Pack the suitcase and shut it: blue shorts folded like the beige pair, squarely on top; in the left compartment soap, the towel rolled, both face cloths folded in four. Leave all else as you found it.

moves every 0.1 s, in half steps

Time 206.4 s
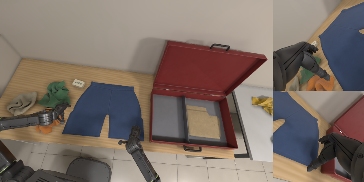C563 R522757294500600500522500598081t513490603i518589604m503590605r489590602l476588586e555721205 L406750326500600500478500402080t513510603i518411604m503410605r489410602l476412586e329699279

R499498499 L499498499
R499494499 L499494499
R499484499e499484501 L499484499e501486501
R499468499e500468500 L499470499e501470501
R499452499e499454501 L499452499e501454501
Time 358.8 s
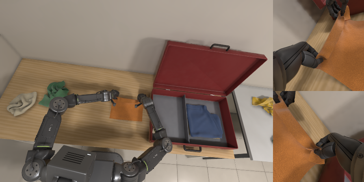C563 R538775366500600499480501598000t515537603i520549606m503548605r490542602l477543592e569737273 L489775369500600499441500419000t517462602i513449606m503453604r489457602l477456592e411702318

R501536545 L498538545
R501534545 L498538545
R501532543 L497538541
R500522530 L497528527
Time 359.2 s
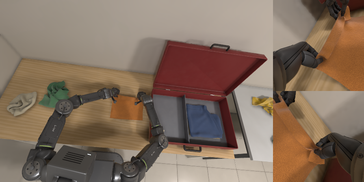C563 R538781374500600499480501598000t515537603i520549606m503548605r490542602l477543592e564739278 L489781377500600499442499419000t517462602i513449606m503453604r489457602l477456592e417709318

L497516514
hold
hold
hold
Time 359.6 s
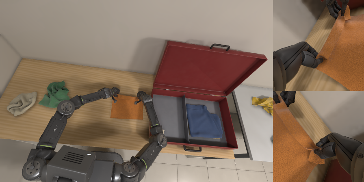C563 R538782375500600500480500598000t515537603i520549606m503548605r490542602l477543592e562739280 L489782378500600500442500419000t517462602i513449606m503454604r489457602l477456592e419711317

hold
hold
R500490492 L496490490503500500500
R499480484503500500500 L495482480e487474504
R499472479 L495474474504500499500
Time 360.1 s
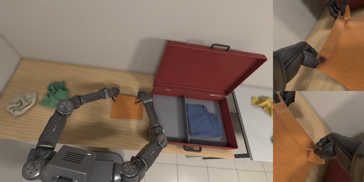C563 R538781374500600501480499598000t515537603i521550606m503548605r490542602l477543592e563739279 L489781377500600501442501419000t517462602i513449606m503453604r489457602l477456592e418710317

R498470477506500500500e523488484 L494472470503500497500
R500470476e523488484 L496472469
R497472476504500502500 L494474467503500497500
R497476473504500502500 L496478466
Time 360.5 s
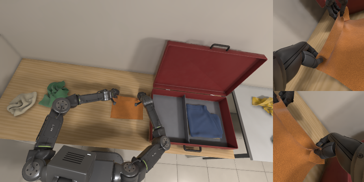C563 R538777370500600503480497598000t515537603i520550606m503548605r490542602l477543592e567737276 L489777373502600503442503419000t517462602i513449606m503453604r489457602l477456592e414704318

R498478472504500502500 L494480464503500497500
R498482469 L494484464
R497484467504500502500 L494486464503500497500
R497488467 L494490464
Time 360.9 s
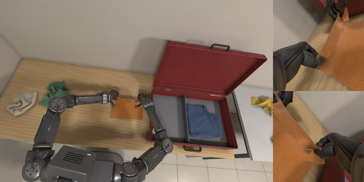C563 R538774366499600505480495598000t515537603i521550606m503548605r490542602l477543592e570737272 L488774368503600505442506419000t517462602i513449606m503453604r489457602l477456592e410702318

R497490467504500502500 L496494463503500497500
R498496469 L496498463
R498500469503500500500 L496502463e489496500
R498504469 L494506464501500499500
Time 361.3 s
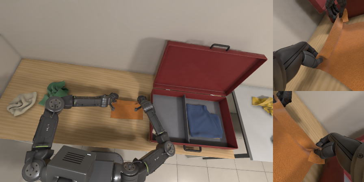C563 R537774361499600507480493598000t515537603i521550606m503548605r490542602l477543592e573736267 L488774362504600506442507419000t517462601i513449606m503453604r489457602l477456592e407701318

R497508470 L494508467
R497510470 L494510467
R498510472501500501500 L496512466
R498510472 L496512466
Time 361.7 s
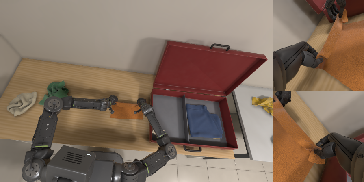C563 R537776357498600508481492598000t515537603i521550606m503548605r490542602l477543592e575736263 L488776357505600507442508419000t517462601i513449606m503453604r489457602l477456592e405702318

R498510472503500500500 L497514467501500499500
R498514474 L496514472
R498516477 L495518474500500500500
R499518479 L495520474
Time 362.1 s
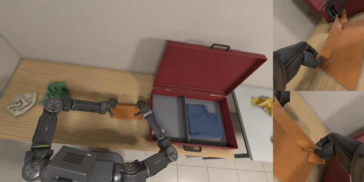C563 R537778353499600509481491598000t515537603i521550606m503548605r490542602l477543592e577736260 L487778353505600507442509419000t517461601i513449606m503453604r489457602l477456592e403704318

R498520480497500500500 L497522476
R498520480 L497522476499500501500e506508500
R498520480 L497522476e508510500
R498520480 L495522477499500501500
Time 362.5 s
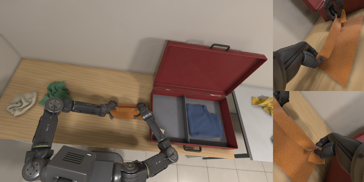C563 R537782350499600507481492598000t515537603i521550606m503548605r490542602l477543592e577737258 L487782349505600506442508419000t517461601i513449606m503453604r489457602l477456592e404706318

R499520482 L497522479
R499520484499500499500 L497522481499500501500
R499520487 L496520484
R498520489497500500500 L496520487499498501500
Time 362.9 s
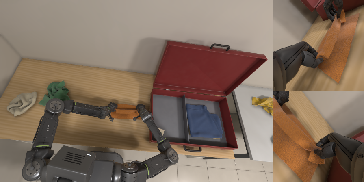C563 R537786348499600507480493598000t515537603i521550606m503548605r490542602l477543592e577737256 L487786346504600506442507419000t517461601i513449606m503453604r489457602l477456592e404709318

R498518491 L495520488497498503500
R498518491497500500500 L496520490
R499518493 L496518490
R499514493 L496514493
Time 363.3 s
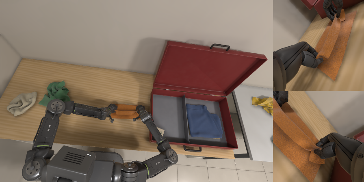C563 R536789347499600505480494598000t515537603i521550606m503548605r490542602l477543592e577738255 L487789345503600505442505419000t517462602i513449606m503453604r489457602l477456592e405711318

hold
hold
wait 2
R501494504 L498496504
R501492507 L498492510
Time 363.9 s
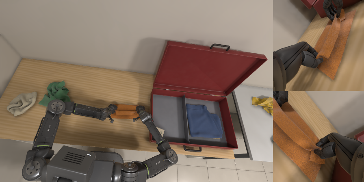C563 R536790346499600505480495598000t515537603i521550606m503548605r490542602l477543592e577739255 L487790345503600505442505419000t517462602i513449606m503453604r489457602l477456592e404712318

R501490510 L498490513
R501492510t502525486i496481492l500501500 L498490510t500478488i503520492l500499500
R500492508t500514492i497489495m501498498r499506501l499506501 L498494507t499488494i504514495m501501499r500495501l499494501
Rt498493500i498504499m501509500r500512501l499515501 Lt497509501i504498499m500490500r500488501l499486501
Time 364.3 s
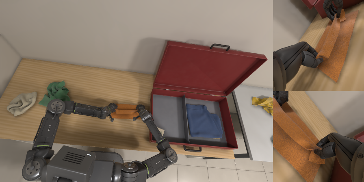C563 R537789348499600505480495598000t514537602i518550606m503548605r490543602l477545592e576739257 L487788347503600505442505419000t517461602i513448606m503453605r489457602l476455592e405711318

Rt499477502i499514499m501517500r500522501l500522500 L496496501t496524503i503489500m500485501r500479500l500479500
R499496499t498474502i498516499m500516500r501517500 L497496500t494527503i502486499l501483499
Rt499478502i499514500m500512501r500510499 Lt496523502i502486500m500488501r501490499
Rt499491500i500506500m500504500r500505499l501505499 L499498499t499509500i501494500r500494499l501495499
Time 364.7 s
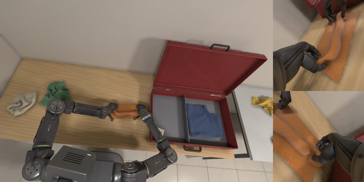C563 R537788348499600505481495598038t513514604i517565605m503565605r490563603l477566592e576739257 L487788347503600505442505419036t513486605i517436605m503438606r489437603l477435592e405711318

Rt500498500i500501500r500503499 Lt500502500m500496500
Rt500501500i500499500l500501500 Lt500498500
Li500501500
Lt500499500
hold
R499498496 L499498496
R497498494 L497498494
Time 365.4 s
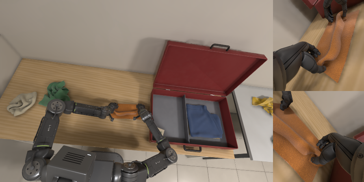C563 R537788348499600505480495598041t512513604i517566605m504565605r490566602l477568592e576739257 L487788347503600505442505419040t512487605i518434606m503434606r489434602l477432592e405711318

hold
R497498494 L497500494
R497498494 L499500493
R497498494
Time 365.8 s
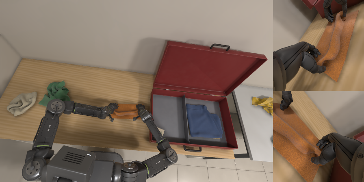C563 R537788348499600505480495598041t512513604i517566605m504565605r490566602l477568592e577739256 L487788346503600505442505419040t512487605i518434606m503434606r489434602l477432592e404711318

R497498494 L499498493
R499494493 L497496494
R499490493t500497500i500503500m500503500r500503500l500503500 L497492494t500503500i500498500m500498500r500498500l500497500
R499484493t500495500i500505500m500505500r500505500 L497484494t500505500i500495500m500495500r500495500l500495500
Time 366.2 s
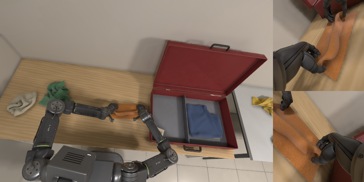C563 R537788347499600505480495598041t512512605i517566605m504566605r490566602l477568592e577738256 L487788346503600505442505419040t512487605i518434606m503434606r489433602l477432592e404711318

R497478494i500504500l500503500 L497478494e500480503
R497470494l500503500 L497470494
R497466494 L497466494
R499462493 L499462493
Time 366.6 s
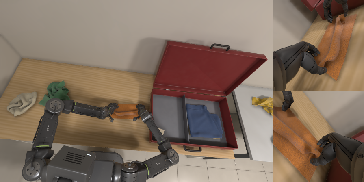C563 R537784346499600505481495598050t512508605i517570605m503570605r490571602l477573592e578737255 L487784345503600505442505419049t512492605i518430606m503429606r489429602l477427592e404707318

R497462494 L496462493
R498460491 L490460493
R496460487t500498500i500503500m500503500r500503500l500502500 L482458495t500502500i500498500m500498500r500498500l500498500
R492458483499500499500t500495500i500505500m500505500r500505500l501502500 L466454496497496500500t500505500i500495500m500495500r500495500l500495499
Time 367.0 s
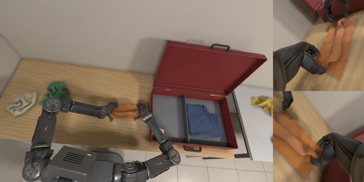C563 R537778345499600505480495598051t512508605i517571605m503571605r490571602l477574592e580734255 L486778344503600505442505419050t512492605i518429606m503429606r489428602l477427592e402703318

R490456477497500500500r500505500l501502500 L448452496496490501500l500496499e459462494
R488454473496500498500i500503500l500502499 L432448497496484501500e448454491
R486452467496500498500 L421446497497482503500
R486452464494500500500 L412446496496480504500
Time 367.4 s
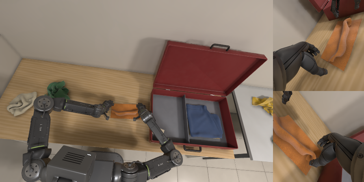C563 R535771341500600504481496598059t512503605i517575605m503575605r490576602l478574592e581730254 L476770344502600503448504415059t512496605i518425606m503425606r489424602l477423591e393697317

R486452464494500500500l499503499 L411446498496482504500
R486454464494500500500 L408446498494482503500
R487456466496500498500 L414448498494482503500e431460469
R490468474 L436462499e450470475
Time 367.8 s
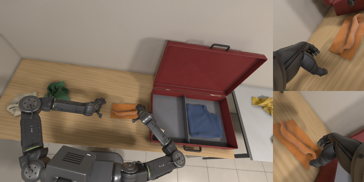C563 R533763336500600501481499598060t512503605i517575605m503575605r490576602l477576591e583726252 L462761344501600501457501410059t512496605i518425606m503425606r489424602l477423591e381690313

L465478497e476480486
R497492494
hold
R499498499
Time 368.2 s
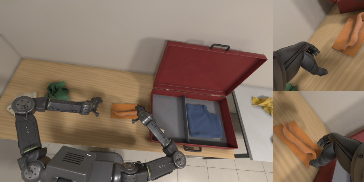C563 R532761334500600500481500598060t512503605i517575605m503575605r490576602l477576591e584725252 L458758344500600500460500408059t512496605i518425606m503425606r489424602l477423591e378688311

hold
hold
hold
R497498497
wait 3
R499508514497502500500t500505500i500494500m500494500r500494500l500494500 L518510511499494501500t500494500i500505500m500506500r500506500l500508501
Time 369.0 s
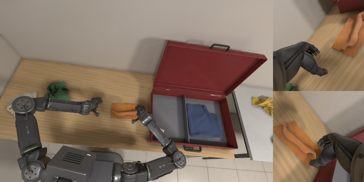C563 R532761334500600500481500598060t512503605i517575605m503575605r490576602l477576591e584725252 L458759344500600500460500408059t512496605i518425606m503425606r489424602l477423591e378688311

R502518531494504500500t500511500i500488500m500489500r500488500l500489500 L539522521496488501500t500489500i500510500m500511500r500512500l500514501
R502528547493506498500t500512500i500487500m500488500r500488500l500489500 L555532531496484501500t500488500i500511500m500512500r500513500l500514500
R504532551493508498500t500511500i500489500m500489500r500489500l500496500 L562536535494482500500t500489500i500511500m500511500r500511500l500504500
R504532551493508498500t500503500i500495500m500496500r500495500l500496500 L564536534494482500500t501496500i500502500m500501500r500505500l500502500
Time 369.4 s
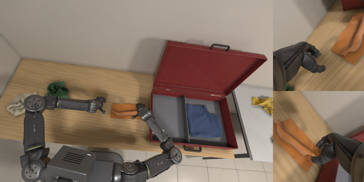C563 R533766341500600496484504599034t512515605i517561605m503562605r490562602l477565592e580730258 L467764349499600496468496405033t512484605i518437606m503438606r489438602l477436592e387691315

R502530550494508500500t500503500i500497500m500497500r500497500 L562536532494482500500t501486498i500507499m500504499r500503500l500501500
R502530550494508500500t500501500i501500500m500501500r500499500 L562536532496482501500t500499500i500503500m500502500e587532518
R502530550496508498500t501508499i500496500m500498500 L562536532496482501500t500493498i500506499m500504499e589532514
R504532551494508497500t500502500i500499500 L562536535496482501500t500504501i500500501m500501500e590534509
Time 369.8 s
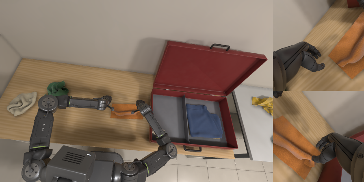C563 R534771349500600492488508599028t513519604i518559605m504561605r490560602l477562592e576734264 L477770354498600492478492403024t513477604i518442605m503440605r489440602l477438592e401696318

R504532551494508497500t501507499i500496500 L561536534494482500500i500499500e589536505
R502530552494508497500t500499500i500502500 L561536534494482500500
R502530550494508500500 L561536534494482500500t500502500
R501530545494508500500i500502500 L558534531496482501500e585554489
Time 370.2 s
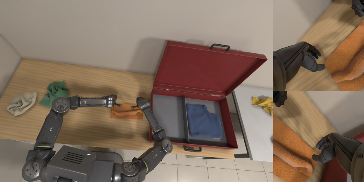C563 R535776358500599488493512599027t513520604i518559605m504559605r490560602l477562592e570737272 L487776360499599488488488402028t513481605i518440605m503440605r489440602l477438592e415702318

R503530541496508498500 L553534528496484501500e578564485
R502532531 L539536519e559564484
R501532521499504499500 L525536512500494500500e543560485
R498534510 L511536506e523552487
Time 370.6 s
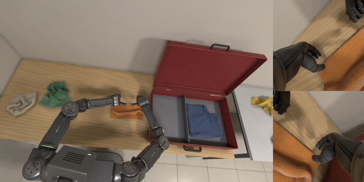C563 R535782363500599486496514599027t513519604i518559605m504559605r490560602l477562592e565739276 L494782363499599486493486401028t513481604i518440605m503440605r489440602l477438592e425711316

R497534503 L504536502e513544488
R497534500 L499534499e510542491
R499532499 L499532499e510536491
R499530499 L497530497e507534490
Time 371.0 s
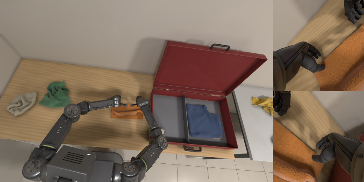C563 R535787364500599486496514599027t513519604i518559605m504559605r490560602l477562592e564741276 L494788363499599486494486401028t513481604i518440605m503440605r489440602l477438592e427718314

R499526499 L497528500e507530490
R497524497 L497524497e507530490
R499520499 L497520497e509528492
L497514497
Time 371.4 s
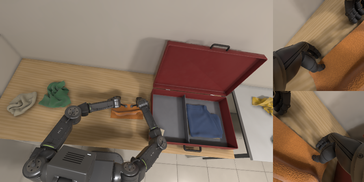C563 R535792364500599486496514599027t513519604i518559605m504559605r490560602l477562592e563742276 L494792363499599486494486401028t513481604i518440605m503440605r489440602l477438592e427723313

R499506499 L497508497
hold
hold
hold
R497498494t500502500i500497500m500498500r500498500l500497500 L499498496t500498500i500503500m500502500r500502500l500503500
